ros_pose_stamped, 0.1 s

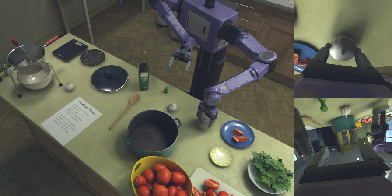R 428 149 170, 84 49 -22, -50 87 0, 94. L 496 461 48, -1 0 -100, -6 -100 0, 78. Base. Camera 1236 876 1116, -41 -52 -75, -79 62 1
right_pose: {position: {x: 0.4275, y: 0.1489, z: 0.1696}, orientation: {x: -0.202, y: 0.754, z: 0.163, w: 0.603}}
right_gripper: {position: 0.0940}
left_pose: {position: {x: 0.4956, y: 0.4611, z: 0.0476}, orientation: {x: 1.000, y: -0.030, z: -0.003, w: 0.001}}
left_gripper: {position: 0.0777}
base: {forward: 0.0000, left: 0.0000, turn_left: 0.000}

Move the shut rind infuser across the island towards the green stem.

right_pose: {position: {x: 0.4308, y: 0.1517, z: 0.1680}, orientation: {x: -0.203, y: 0.755, z: 0.163, w: 0.602}}
left_pose: {position: {x: 0.4962, y: 0.4629, z: 0.0378}, orientation: {x: 1.000, y: -0.030, z: -0.004, w: 0.001}}
left_gripper: {position: 0.0677}
base: {forward: -0.0001, left: 0.0000, turn_left: 0.000}
